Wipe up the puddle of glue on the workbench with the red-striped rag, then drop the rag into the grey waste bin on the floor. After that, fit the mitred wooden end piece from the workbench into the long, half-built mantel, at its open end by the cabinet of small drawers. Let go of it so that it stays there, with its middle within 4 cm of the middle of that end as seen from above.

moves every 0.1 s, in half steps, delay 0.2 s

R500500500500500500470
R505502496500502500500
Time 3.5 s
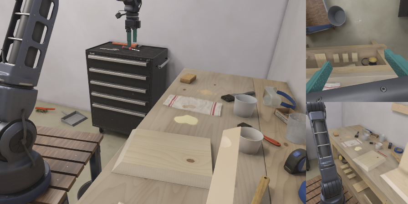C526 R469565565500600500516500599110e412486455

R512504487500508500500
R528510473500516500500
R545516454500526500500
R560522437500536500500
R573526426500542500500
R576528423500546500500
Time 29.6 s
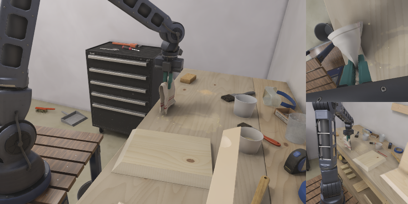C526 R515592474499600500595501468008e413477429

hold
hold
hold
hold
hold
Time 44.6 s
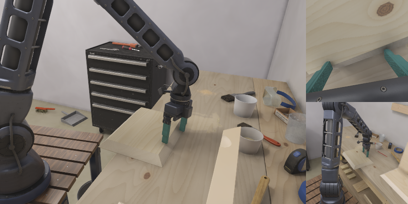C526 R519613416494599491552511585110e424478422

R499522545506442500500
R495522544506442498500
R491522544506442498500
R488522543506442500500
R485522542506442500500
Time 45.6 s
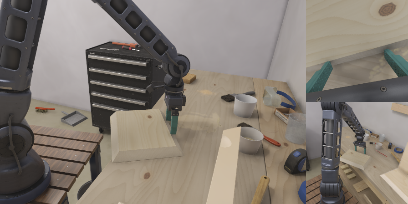C526 R517613432499599490484510598109e421477420

R485512516500472500500
R490510508497484499500
hold
hold
hold
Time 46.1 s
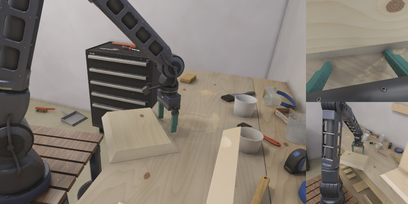C526 R514615436501600493463507593110e419476418

hold
hold
hold
hold
R501502497e500502511
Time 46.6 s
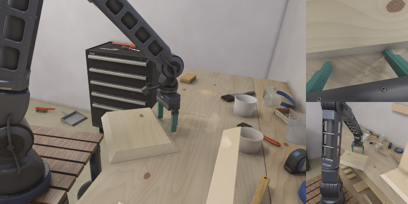C526 R514615437501600493463507593110e419476418

R504494499e497500510
R508482499
R510466503497498499500
R505446509
R495430517497498499460
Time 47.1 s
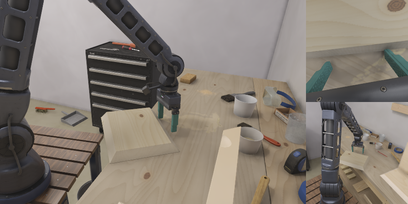C526 R514613437501600492462508592110e418476419

R480426527490500497500
R466432534480500492500
R452452537471502489500
R443470536463502486500
R438484535458502484500
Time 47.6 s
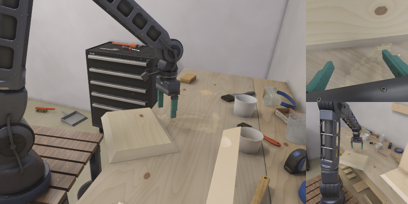C526 R511600441504599485462515591080e409473415

R437488536455502482500
R437488536453502483500
R435486539454502485500
R435486539454502485500
R435486539456502484500
